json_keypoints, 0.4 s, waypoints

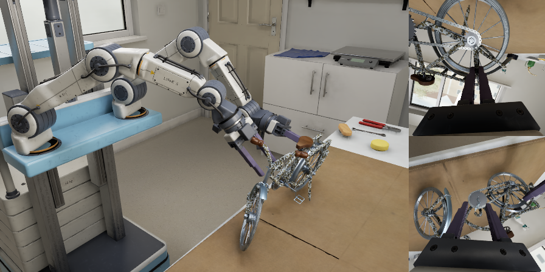R 912 139 157, 54 29 -79, 14 90 42, 42. L 961 320 160, 97 -5 -22, -4 92 -38, 8. Camera 1322 -588 623, -59 69 -42, 76 65 -2
{"right": {"points": [848.1, 104.4, 252.2, 908.1, 111.2, 144.0, 916.9, 166.7, 170.1]}, "left": {"points": [843.6, 325.8, 185.7, 960.1, 332.4, 154.3, 961.1, 306.8, 164.8]}}

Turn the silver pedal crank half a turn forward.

{"right": {"points": [851.0, 103.6, 251.5, 910.3, 111.3, 142.9, 919.0, 166.7, 169.2]}, "left": {"points": [844.0, 324.2, 188.1, 960.7, 327.2, 158.7, 961.3, 308.6, 165.9]}}
